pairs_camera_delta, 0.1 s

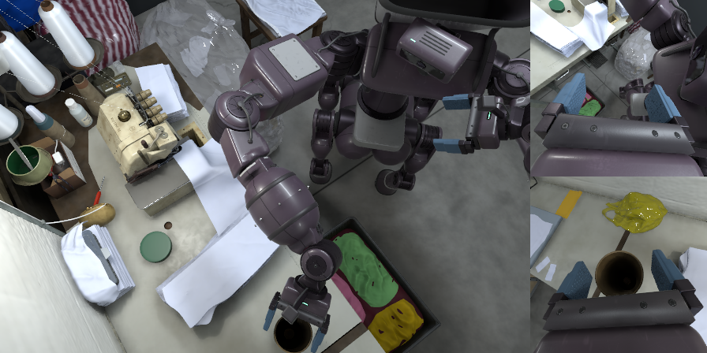R 56 323 819, -32 92 25, -92 -36 17, 94. L 388 -113 848, -77 -7 63, 32 -90 29, 94. Camera 1156, -2 -38 -93

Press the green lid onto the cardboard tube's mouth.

R: position x=-20 y=-38 z=+4 rotation rx=+0.1 ry=+1.1 rz=+2.8 | L: position x=+0 y=-1 z=+0 rotation rx=-0.1 ry=+0.0 rz=+0.0
